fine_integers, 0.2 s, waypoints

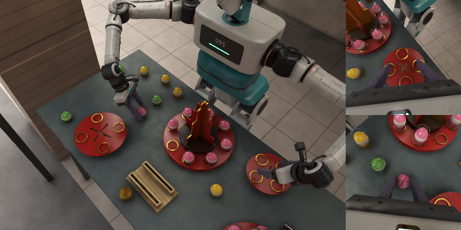R 444 -171 808, -19 40 -90, 89 45 1, 48. L 311 417 865, -25 -47 -85, -88 47 0, 90. Base. Camera 914 458 1832, -44 -40 -80, -68 73 0
44357,-17051,80797,-14326,-23304,-3391,4801,31102,41736,86452,13577,-22595,3887,9037,0,0,0

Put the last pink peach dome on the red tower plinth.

44500,-16234,82539,-14166,-23388,-3357,4514,31093,41737,86447,13592,-22560,3903,9037,-19,-1,0
